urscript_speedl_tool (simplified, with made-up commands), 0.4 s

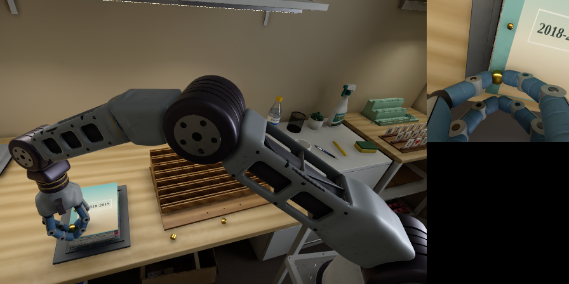R -310 586 374, 7 99 -10, 84 -1 54, 9, tips 17 -13 146, 18 12 145, -18 5 145, -18 -5 145. Base. Camera 1458, 6 58 81, 100 -10 0

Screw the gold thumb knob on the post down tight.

speedl(in_tool([0.000, -0.006, 0.000, 0.03, 0.01, 0.23]), a=5)
rq_move(255)
set_thumb([0.002, 0.002, 0.000])
set_index([0.000, 0.000, 0.000])
set_middle([0.000, 0.000, 0.000])
set_ring([0.000, 0.000, 0.000])
set_base([0.000, 0.000, 0.000])
